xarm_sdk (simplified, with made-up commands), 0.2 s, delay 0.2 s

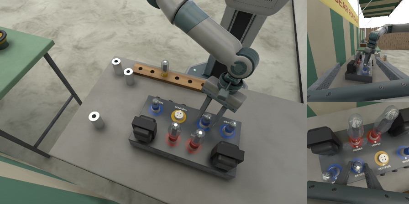R 698 2 96, 27 -9 -96, -30 -95 0, 43. L 660 340 253, 32 -94 -7, -94 -33 11, 128. Base. Camera 1045 -39 701, -47 -25 -85, -44 90 -2
right.set_servo_cartesian([698.3, 1.9, 95.8, 179.9, -16.5, -17.2])
right.set_gripper_position(284)
left.set_servo_cartesian([660.4, 339.9, 253.4, 121.4, -82.3, -12.2])
left.set_gripper_position(850)
base.move(0.0, 0.0, 0.0)

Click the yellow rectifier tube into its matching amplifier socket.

right.set_servo_cartesian([697.3, 1.3, 139.9, 179.8, -16.4, -17.7])
left.set_servo_cartesian([660.3, 340.1, 253.4, 121.8, -82.3, -12.6])
base.move(0.1, 0.0, 0.0)
